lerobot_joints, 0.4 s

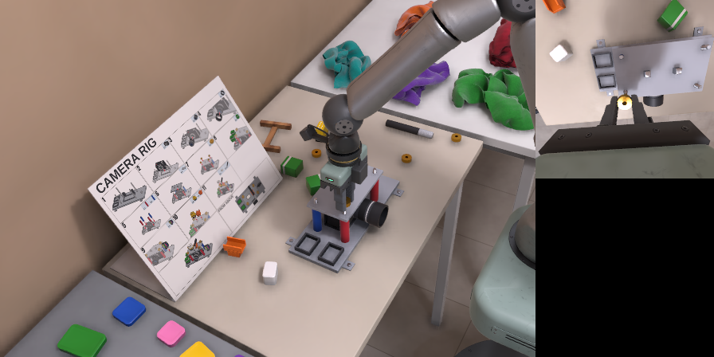R joints 10 18 34 120 -14 45 -147, 431 141 138, 0 1 -100, -1 -100 -1, 23. Torso joints 486. Base. Camera -24 941 1063, 47 -57 -68, -83 -55 -10
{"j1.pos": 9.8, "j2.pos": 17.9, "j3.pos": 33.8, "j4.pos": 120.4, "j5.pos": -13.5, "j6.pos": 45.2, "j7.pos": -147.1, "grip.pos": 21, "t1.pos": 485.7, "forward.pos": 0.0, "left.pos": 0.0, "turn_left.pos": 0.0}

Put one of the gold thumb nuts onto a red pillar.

{"j1.pos": 9.5, "j2.pos": 18.8, "j3.pos": 33.2, "j4.pos": 120.4, "j5.pos": -14.4, "j6.pos": 44.4, "j7.pos": -146.5, "grip.pos": 12, "t1.pos": 485.7, "forward.pos": 0.0, "left.pos": 0.0, "turn_left.pos": 0.0}
